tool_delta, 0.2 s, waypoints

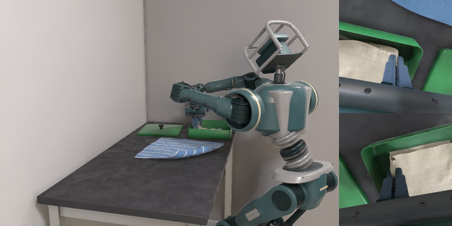R 172 474 1987, 0 100 0, 97 0 -23, 3. L 141 473 1861, 0 100 0, -97 0 23, 3. Base. Camera 1300, 0 20 98, 100 1 0

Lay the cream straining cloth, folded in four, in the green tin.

R500493518500500500523 L500506518499501500523 B500500500
